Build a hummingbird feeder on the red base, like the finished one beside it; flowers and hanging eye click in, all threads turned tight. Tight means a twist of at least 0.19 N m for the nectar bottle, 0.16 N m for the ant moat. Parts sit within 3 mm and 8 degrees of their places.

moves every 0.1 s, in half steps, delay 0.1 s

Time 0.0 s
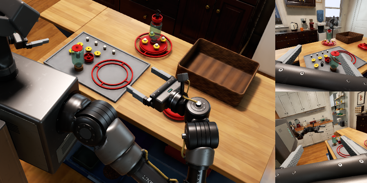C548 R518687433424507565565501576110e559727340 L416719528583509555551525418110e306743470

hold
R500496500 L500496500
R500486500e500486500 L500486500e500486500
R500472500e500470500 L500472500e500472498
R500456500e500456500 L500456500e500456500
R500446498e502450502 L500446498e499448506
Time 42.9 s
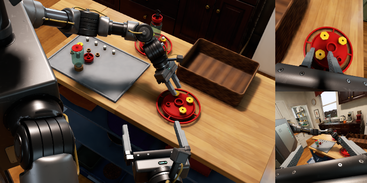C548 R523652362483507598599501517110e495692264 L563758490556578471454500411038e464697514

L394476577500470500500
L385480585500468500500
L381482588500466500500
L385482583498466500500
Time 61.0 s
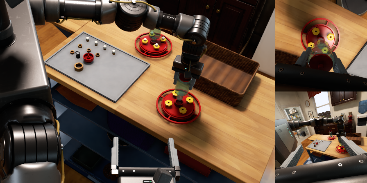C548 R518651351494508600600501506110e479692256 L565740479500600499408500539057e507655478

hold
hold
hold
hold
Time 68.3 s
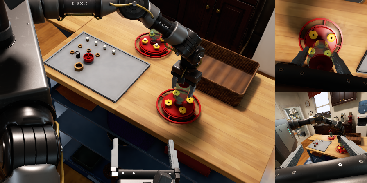C548 R518652350494507600600501506110e479692256 L566748478500600500419500559070e507648479

L500502500500390500500
L500502500500390500500
L500500500500388500500
L500500500500388500500
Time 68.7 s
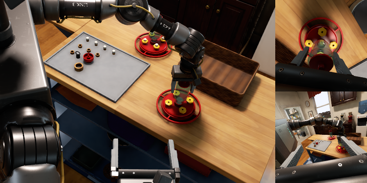C548 R518652350494507600600501506110e479692256 L566748478500600500401500484070e507652479

L500500500500388500500e501532484
L500500498500386500500
L498500500500386500500
L498500500500388500500
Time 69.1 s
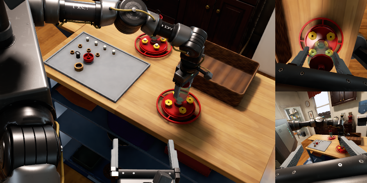C548 R518652350494507600600501506110e479692256 L566748478500600500439500421070e507658476

L498500500500388500500e500510490
L500500500500388500500e501502494
L500500500500388500500e500498500
L500500500500388500500e500500500
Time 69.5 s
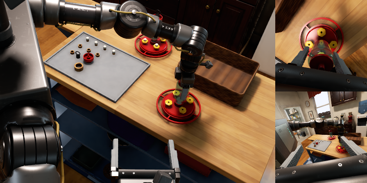C548 R518652350494507600600501506110e479692256 L566748478500600500510500400070e507660474

L500500500500386500500e500500500
L500500500500388500500e500500500
L500500500500392500500e500498500
L500500500500412500500
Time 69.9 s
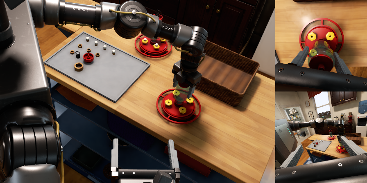C548 R518652350494507600600501506110e479692256 L566748478500600500575500434070e507660474

L498500500500438500460e501498504
L498500500500466500460
L498498502500486500460
L500500500500498500460
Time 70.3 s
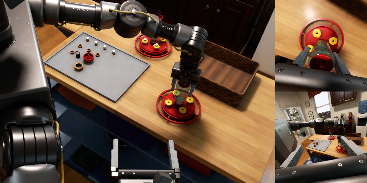C548 R518652350494507600600501506110e479692256 L566748478500600500594500467059e507660474

L500500500500502500490
L500500500500502500490
L500500500500500500490
hold
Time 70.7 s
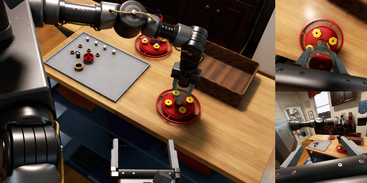C548 R518652350494507600600501506110e479692256 L566748478500600500594500467057e507660474

hold
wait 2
L500502500500516500500
L500508500500540500500
L500514500500570500500
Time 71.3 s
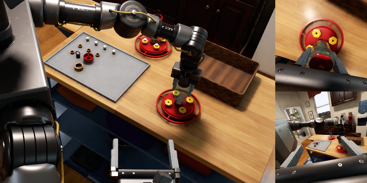C548 R518652350494507600600501506110e479692256 L566748478500600500593500464057e507660474

L500518500500594500500
L500520500500606500500
L500520500500612500500
L500522500500614500500
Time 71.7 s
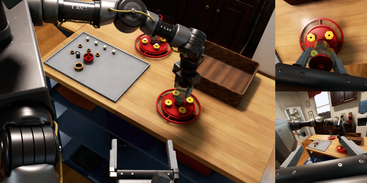C548 R518652350494507600600501506110e479692256 L566748478500600500554500416057e507658476

L500524500500614500500
L500524500500614500500
L500524500500614500500
L500524502500614500500
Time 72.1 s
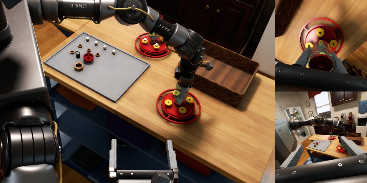C548 R517652350494507600600501506110e479692256 L566748478500600500482500402057e507653478

L500524502500614500500
L500524502500612500500
L500524502500614500500
L500526502500608500500
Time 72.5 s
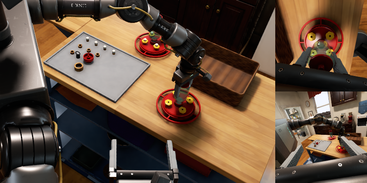C548 R517652350494507600600501506110e479692256 L566749478500600500420500440057e507650478

L500524502500598500500
L500524502500584500500
L500526502500572500500
L500526502500560500500
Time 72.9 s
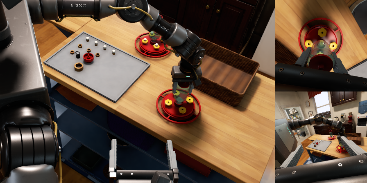C548 R517651350494507600600501506110e479692256 L566749478500600500400500497057e507650478

L500526502500550500500
L500526502500536500500
hold
hold
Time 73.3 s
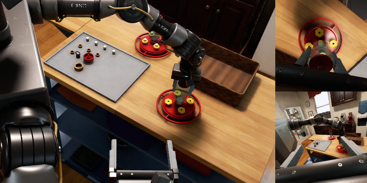C548 R517651350494507600600501506110e479692256 L566749478500600500403500525057e507650478

hold
L498516502
L498506502500504500513e499502508
L498504502
hold
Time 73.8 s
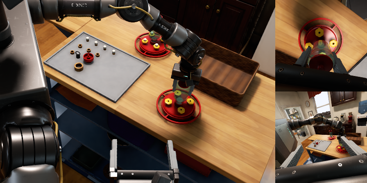C548 R518652350494507600600501506110e479692256 L566749478500600500404500526057e507649478

hold
L498492498
L500472500e499484506
L500446502e496466515
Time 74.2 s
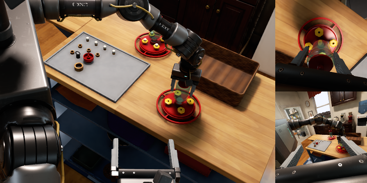C548 R518651350494507600600501506110e479692256 L565749478500600500404500527070e507650479

L497414505500496500500
L487396508500490500500
L456398526500472502500
L424422544500452502500
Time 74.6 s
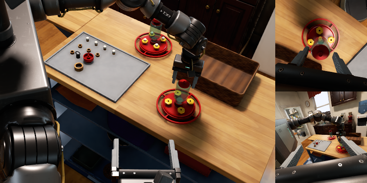C548 R519652350494507600600501506110e479692256 L565735479501600500403501524070e505639483

L403458560500436500500
L396492567498432500500
L390520570498430500500
L392532568498432502500
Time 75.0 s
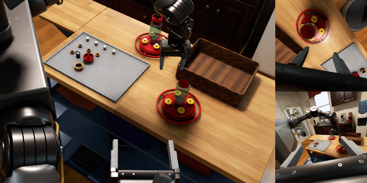C548 R518652350494507600600501506110e479692256 L549724488501600500401501488070e495627505

L391540564500432502500
L389542564500432502500
L389544564500432500500e416528586
L390546568500430500497e412528578
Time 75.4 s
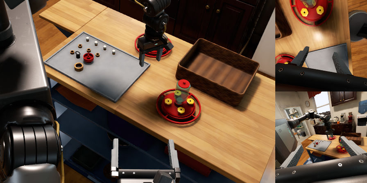C548 R518652350494507600600501506110e479692256 L528731501500600500416500445070e480632526

L390546568498430500500
L390548566498432502500
L391546564500434500500e393552563
L392544566500432500500e386550556
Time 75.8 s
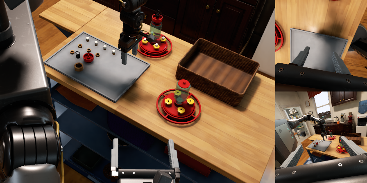C548 R518652350494507600600501506110e479692256 L506740514500600499450500413067e462638540

L390546568500430500500
L390546568500432500500
L392546566500434502500
L394544565500434502500
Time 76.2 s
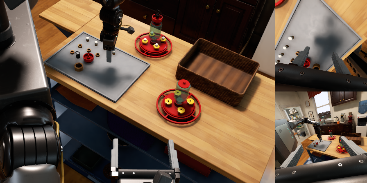C548 R518652350494507600600501506110e479692256 L486749527500600500494500400067e440647550

L404540557500440500500
L415534549500448500500
L434526540500458500500
L454518528500470500500
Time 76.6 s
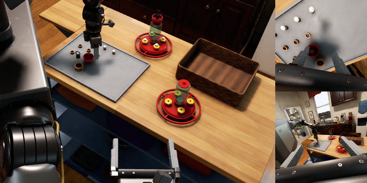C548 R518652350494507600600501506110e479692256 L467757538500600499534499406067e419651553

L476510514502484500500
hold
hold
hold
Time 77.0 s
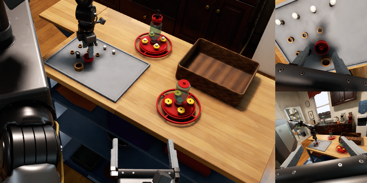C548 R518652350494508600600501506110e479692256 L460760542500600500547500412067e413652553

hold
L500522500498498500500
L502544498
L502554498
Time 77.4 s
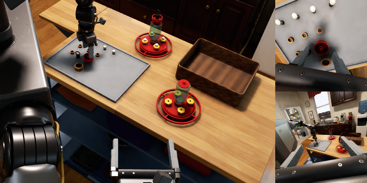C548 R518652350494507600600501506110e479692256 L460760542500600500547500412067e414653553

L502544500
L500530500
L498516500500500500460
L498506498500500500460
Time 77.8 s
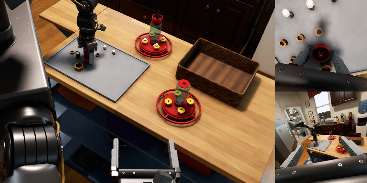C548 R518652350494508600600501506110e479692256 L461769542500600499548499412067e418657553

L500502500500500500460
L500500500500500500460
L502500500500500500490
L500500500500500500490
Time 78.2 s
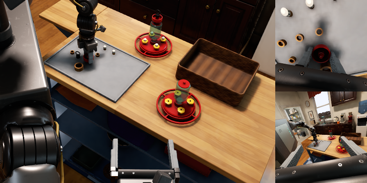C548 R518652350494507600600501506110e479692256 L460770542500600499548500412049e418657553

L500496500500498500490
L500474500
L509448494500492500500
L537434477500466500500
L566436460500436500500
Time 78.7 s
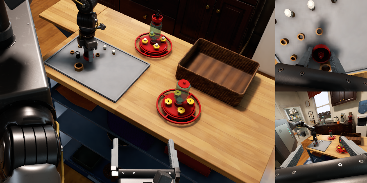C548 R518652350494508600600501506110e479692256 L461766542500600499550499413049e416655553

L592442445500410502500
L605446437500398502500
L608448434500394500500
L608450434500392500500
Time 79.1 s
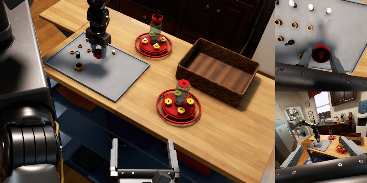C548 R518652350494507600600501506110e479692256 L476754532500600499586500450049e428653552

L604450435500392500500e607482471
L606448435500392500500
L608448434500392500500e610472456
L610450434500392500500e611460448
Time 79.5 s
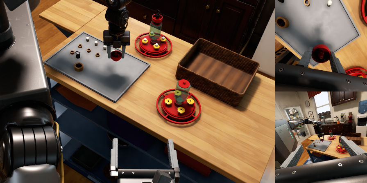C548 R518652350494508600600501506110e480693256 L494745521500600500599500510049e449650547

L608450434500392500500e609450436
L607450437500394500500e602444431
L607448437500392500500e598452422
L607448437500392498500e588454420
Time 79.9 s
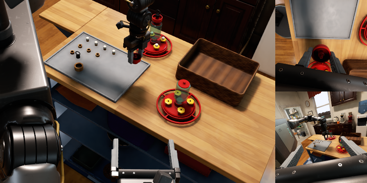C548 R518652350494507600600501506110e479692256 L518734507500600500562500579049e470641535

L606452435500392498500e584460412
L607458437500392498500e583474404
L605468437500394500500e580494399
L603478437500394500500e576512391
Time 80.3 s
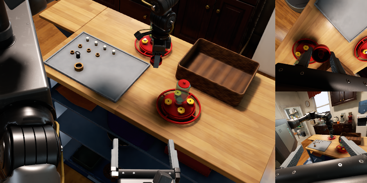C548 R518652350494507600600501506110e479692256 L536726496500600500503500600049e487634518

L601492438500396500500e573524382
L592506443502404498500
L575516454502422498500
L557520466502440498500
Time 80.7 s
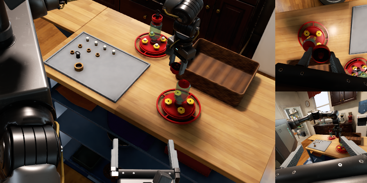C548 R518652350494508600600501506110e479692256 L558723483500600500433500574049e501638496

L532516484500464500500
L513508496
hold
hold
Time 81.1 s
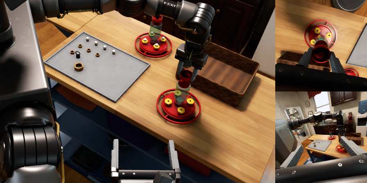C548 R518652350494507600600501506110e480692256 L566726478500600500414499552049e506644481

hold
hold
L500508500
L500516498
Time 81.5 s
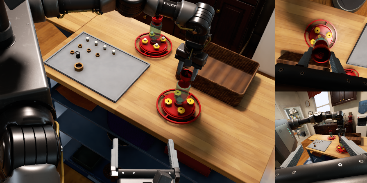C548 R518652350494507600600501506110e480692256 L566726478500600500415500552049e506644481

L498520500
L500514500
L500512502
L500512500
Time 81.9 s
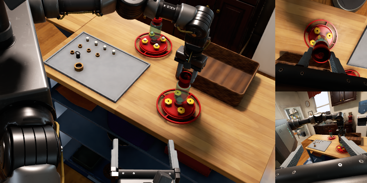C548 R518652350494507600600501506110e479692256 L566729478500600500415500552049e506646481

L498514500
L498514498
L500512500
hold
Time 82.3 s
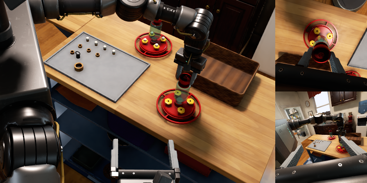C548 R518652350494507600600501506110e479692256 L566731478500600500415500552049e507647481

hold
hold
L500506500500504500500
L500508500500526500500
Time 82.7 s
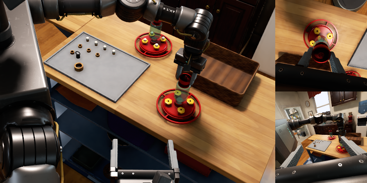C548 R518652350494507600600501506110e479692256 L566731478500600501415500552049e507648480

L500510502500554500500
L500510502500584500500
L500510500500600500500
L500512502500608500500
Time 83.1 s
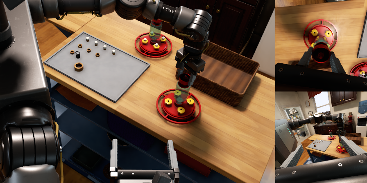C548 R518652350494507600600501506110e479692256 L566731478500600501441500581049e506646481

L500512502498610500500
L500514502500612500500
L500512500500612500500
L500512502500614500500
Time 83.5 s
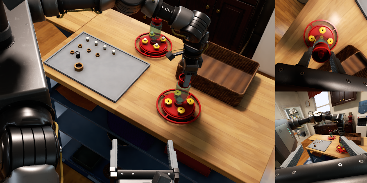C548 R518652350494507600600501506110e479692256 L566731478501600500509500600049e506643482

L500514502500612502500
L500514502500612502500
L500514502500612500500
L500512502500612500500
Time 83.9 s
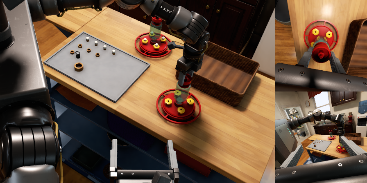C548 R518652350494507600600501506110e479692256 L566731478501600500574500568049e506639482

L500512502500612502500
L500514502500612502500
L500512502500612500500
L500512502500610500500
